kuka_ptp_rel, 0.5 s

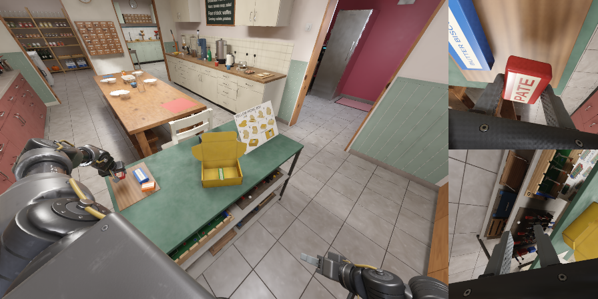R joints 57 47 -93 119 -31 -25 118, 426 -117 121, 24 60 -76, -36 79 50, 31. L joints 36 80 -87 50 -22 4 134, 310 894 78, 24 40 -88, -86 51 -1, 51. Torso joints 841. Base. Head 32 40. Camera 122 46 767, 65 41 -64, 53 -85 0

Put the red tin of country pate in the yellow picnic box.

R: PTP_REL {A1 -0.02, A2 0.01, A3 -0.01, A4 0.07, A5 0.02, A6 -0.08, A7 0.00}
L: PTP_REL {A1 3.09, A2 3.34, A3 5.28, A4 22.40, A5 -4.72, A6 -14.06, A7 3.63}
L: GRIP(42.7)
